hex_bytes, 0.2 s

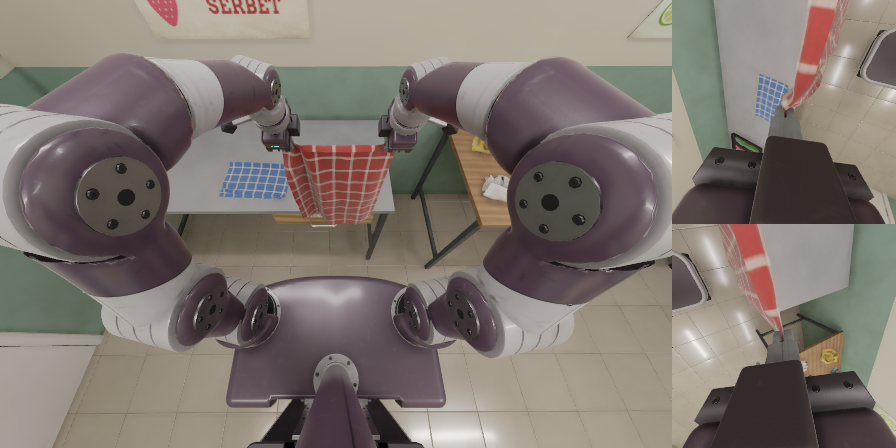R 137 405 440, 0 90 43, 1 -43 90, 3. L -123 405 443, 1 90 43, -1 43 -90, 3. Base. Head 0 62. Camera 1728, 0 88 47, 100 0 0

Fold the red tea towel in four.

800800800800800800F16800800800800800800FFE800800800800800
